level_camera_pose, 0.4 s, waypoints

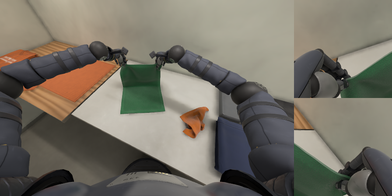R 66 378 568, -19 95 24, -14 -26 95, 0, tips 14 40 125, 22 51 126, 5 51 127, -12 47 122, -28 49 110. L -145 356 554, 17 95 25, -8 26 -96, 0, tips 15 -47 123, 22 -56 127, 5 -48 122, -12 -47 121, -28 -49 109. Base. Head 0 52. Camera 568, 0 78 62, 100 0 0
R517595392481595524486474595000t500500500i500500500m500500500r500500500l500500500 L464589388517595525492526404000t500500500i500500500m500500500r500500500l500500500 B500500500 E500500

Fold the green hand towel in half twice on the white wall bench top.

R517598382481594529485468593000t506540478i497477489m500487492 L464592376516594530493531405000t505469482i497525488m500503499r500499501l500500499
